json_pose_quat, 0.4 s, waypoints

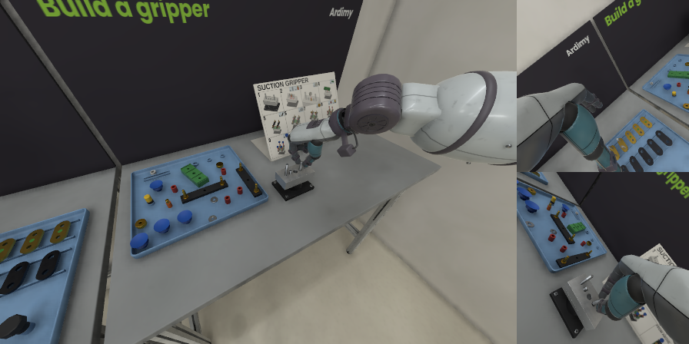R 619 -268 109, 18 -15 -97, 80 60 6, 0, tips 21 46 153, 24 71 155, 9 55 80. L 506 547 357, 0 0 -100, -100 0 0, 119, tips 21 14 152, 30 -130 154, 6 -130 154. Base. Head -15 42. Camera 237 -22 447, 72 -19 -67, -26 -97 0
{"right": {"position": [0.619, -0.268, 0.109], "rotation": [0.115, 0.449, 0.886, -0.026], "gripper": 0.000, "thumb": [0.021, 0.046, 0.153], "index": [0.024, 0.071, 0.155], "middle": [0.009, 0.055, 0.080]}, "left": {"position": [0.506, 0.547, 0.357], "rotation": [0.001, -0.707, 0.707, -0.001], "gripper": 0.119, "thumb": [0.021, 0.014, 0.152], "index": [0.030, -0.130, 0.154], "middle": [0.006, -0.130, 0.154]}, "base": [0.000, 0.000, 0.000], "head": [-0.260, 0.728]}

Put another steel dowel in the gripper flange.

{"right": {"position": [0.619, -0.268, 0.103], "thumb": [0.022, 0.057, 0.150], "index": [0.026, 0.060, 0.151], "middle": [0.009, 0.055, 0.079]}, "left": {"rotation": [0.000, -0.707, 0.707, 0.000]}, "head": [-0.258, 0.727]}
